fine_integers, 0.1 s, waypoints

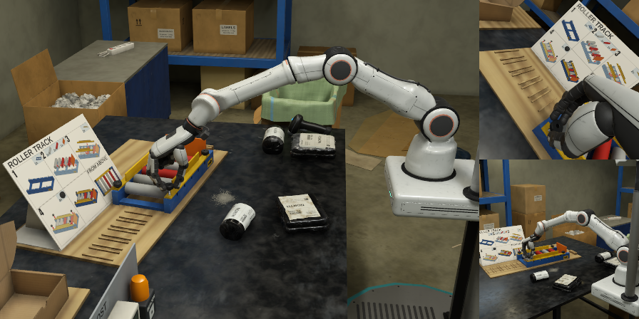R 889 127 111, 0 0 -100, 98 20 0, 21, tips 21 45 176, 34 86 178, 9 88 177, -14 61 80, -31 60 72. Base. Camera 449 1766 977, 12 -90 -42, -99 -13 0
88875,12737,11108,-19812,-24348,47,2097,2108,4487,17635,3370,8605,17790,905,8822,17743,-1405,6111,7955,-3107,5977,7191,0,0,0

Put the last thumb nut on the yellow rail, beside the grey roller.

88975,12744,10507,-19813,-24348,42,637,2183,5408,17409,3286,8173,17671,890,8217,17486,-1423,6146,7930,-3029,5909,7286,8,20,6
